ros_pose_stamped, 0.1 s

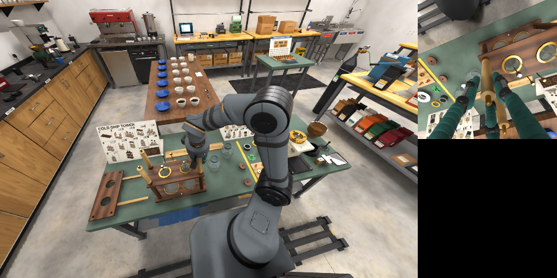R 428 105 351, 20 -3 -98, -36 93 -10, 33. Base. Camera 18 150 952, 66 -16 -73, -23 -97 0
pose: {position: {x: 0.4276, y: 0.1046, z: 0.3512}, orientation: {x: -0.187, y: 0.977, z: -0.033, w: 0.096}}
gripper: {position: 0.0327}
base: {forward: 0.0000, left: 0.0000, turn_left: 0.000}

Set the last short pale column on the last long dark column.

pose: {position: {x: 0.4275, y: 0.1046, z: 0.3509}, orientation: {x: -0.187, y: 0.977, z: -0.034, w: 0.098}}
gripper: {position: 0.0702}
